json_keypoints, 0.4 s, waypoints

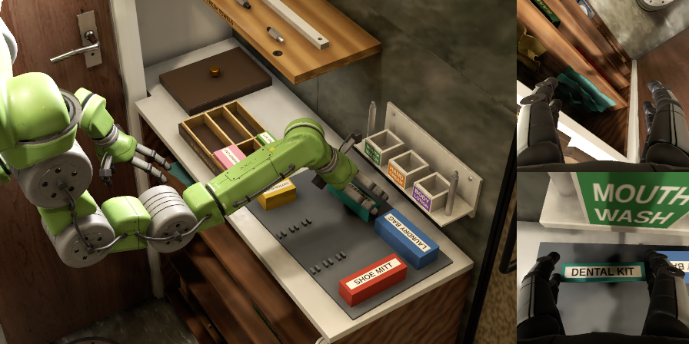R 718 -161 865, 60 9 -80, 14 -99 0, 124, tips 18 -71 147, 18 69 148, -18 75 146, -18 -76 145. L 349 205 771, 37 1 -93, -70 66 -27, 126, tips 18 74 147, 18 -74 147, -18 -74 147, -18 74 147. Base. Camera -105 -1255 2152, 35 65 -68, 88 -48 -1
{"right": {"points": [646.9, -172.0, 960.7, 708.2, -90.1, 865.2, 728.7, -232.8, 864.8], "thumb": [18.4, -71.0, 147.0], "index": [18.4, 69.2, 147.7], "middle": [-18.4, 74.8, 145.7], "ring": [-18.4, -75.9, 145.4]}, "left": {"points": [304.9, 203.1, 882.4, 297.7, 252.5, 751.1, 400.5, 156.5, 790.6], "thumb": [18.4, 74.0, 146.6], "index": [18.4, -74.1, 146.5], "middle": [-18.4, -74.1, 146.5], "ring": [-18.4, 74.1, 146.5]}, "base": [0.0, 0.0, 0.000]}

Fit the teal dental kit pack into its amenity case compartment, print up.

{"right": {"points": [647.1, -171.4, 963.6, 708.3, -88.5, 868.1, 729.2, -233.1, 867.7], "thumb": [18.4, -73.4, 146.1], "index": [18.4, 73.1, 146.2], "middle": [-18.4, 71.3, 147.6], "ring": [-18.4, -70.9, 147.4]}, "left": {"points": [304.9, 203.0, 882.3, 297.8, 252.5, 751.0, 400.6, 156.5, 790.5]}, "base": [0.0, 0.1, 0.000]}
